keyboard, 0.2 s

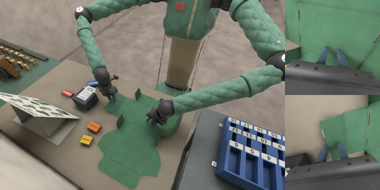R -231 735 572, 8 100 -4, 89 -9 -44, 31. L 24 760 413, -36 92 17, 83 40 -40, 30. Base. Camera 781, -3 77 63, 100 3 0

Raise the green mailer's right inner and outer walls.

R> a11 f21 w5 k3 l7 x1 L> a1 B 0 0 0.1
